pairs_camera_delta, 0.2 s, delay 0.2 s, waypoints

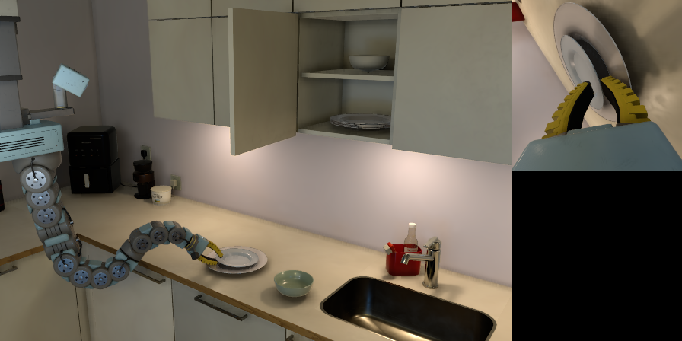R -153 359 1971, 73 53 43, -58 81 -2, 15. Base. Camera 1789, -1 -97 -26

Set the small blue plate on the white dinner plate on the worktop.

position x=-15 y=-6 z=-8 rotation rx=+0.0 ry=-0.1 rz=+0.3 grip=-1
